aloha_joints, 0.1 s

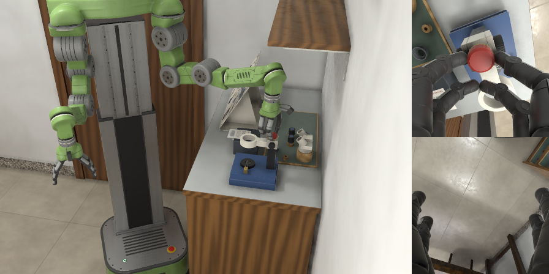R joints 14 -39 69 87 110 159 7, 373 -267 124, 0 0 -100, 0 100 0, 126, tips 18 -74 147, 18 74 147, -18 74 147, -18 -74 147. L joints 38 7 87 15 126 140 -142, 465 496 222, 0 0 -100, 63 -77 0, 30, tips 20 23 147, 18 -23 147, -18 -9 142, -18 7 141. Torso joints 843. Base. Camera 1801 -172 1155, -80 24 -54, 30 95 -1
[0.660, 0.117, 1.525, 0.260, 2.201, 2.441, -2.484, 0.24, 0.020, 0.023, 0.147, 0.018, -0.023, 0.147, -0.018, -0.009, 0.142, -0.018, 0.007, 0.141, 0.238, -0.676, 1.204, 1.511, 1.923, 2.779, 0.114, 1.00, 0.018, -0.074, 0.147, 0.018, 0.074, 0.147, -0.018, 0.074, 0.147, -0.018, -0.074, 0.147, 0.843, 0.000, 0.000, 0.000]

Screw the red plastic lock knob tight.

[0.660, 0.116, 1.525, 0.260, 2.201, 2.441, -2.485, 0.32, 0.019, 0.029, 0.146, 0.018, -0.029, 0.146, -0.018, -0.021, 0.145, -0.018, 0.021, 0.144, 0.238, -0.677, 1.204, 1.511, 1.923, 2.779, 0.114, 1.00, 0.018, -0.074, 0.147, 0.018, 0.074, 0.147, -0.018, 0.074, 0.147, -0.018, -0.074, 0.147, 0.843, 0.000, 0.000, 0.000]
